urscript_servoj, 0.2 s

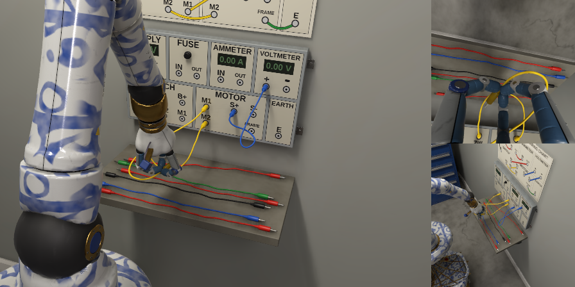R joints -2 15 5 126 -6 23 -60, 480 46 923, 27 2 -96, 30 95 10, 3, tips 0 -14 132, 2 2 133, -10 6 132. Torso joints 520. Base. Camera -290 -312 1456, 85 25 -47, 30 -95 5
servoj([-0.0346, 0.2688, 0.0936, 2.1971, -0.1026, 0.4082, -1.0412])
rq_move(250)
set_thumb([0.000, -0.014, 0.132])
set_index([0.002, 0.002, 0.133])
set_middle([-0.010, 0.006, 0.132])
set_torso([0.520])
set_base([0.000, 0.000, 0.0000])

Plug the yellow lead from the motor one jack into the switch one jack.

servoj([-0.1161, 0.2901, 0.0924, 2.1486, -0.1659, 0.4102, -1.0626])
rq_move(255)
set_thumb([0.000, -0.012, 0.131])
set_index([-0.002, -0.001, 0.129])
set_middle([-0.007, 0.004, 0.130])
set_base([0.000, 0.000, 0.0001])
